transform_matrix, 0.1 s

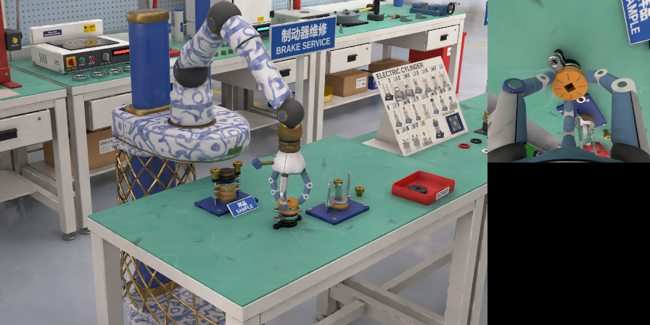R 559 -68 71, 0 0 -100, -48 88 0, 53, tips 0 -32 146, 31 18 146, -30 18 146. Base. Camera 1769 -1375 848, -68 64 -35, 68 73 1
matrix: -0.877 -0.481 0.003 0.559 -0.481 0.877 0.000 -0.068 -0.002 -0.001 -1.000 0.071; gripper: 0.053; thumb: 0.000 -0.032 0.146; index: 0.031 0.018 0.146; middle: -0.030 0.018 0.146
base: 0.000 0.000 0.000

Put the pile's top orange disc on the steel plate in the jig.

matrix: -0.877 -0.481 0.003 0.560 -0.481 0.877 0.000 -0.066 -0.003 -0.001 -1.000 0.087; gripper: 0.038; thumb: 0.000 -0.019 0.142; index: 0.014 0.009 0.141; middle: -0.014 0.007 0.140
